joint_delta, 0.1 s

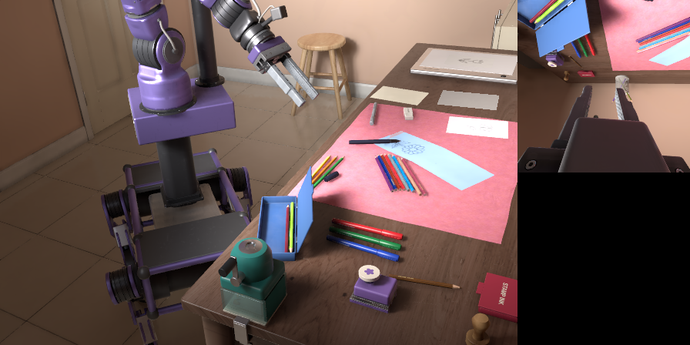R joints -124 -15 -91 134 -119 11 -71, 461 241 226, 65 41 -64, -53 85 1, 34. Torso joints 13. Camera 1413 -106 634, -84 21 -50, 28 96 -7

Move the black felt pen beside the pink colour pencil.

R399396441502441545449500
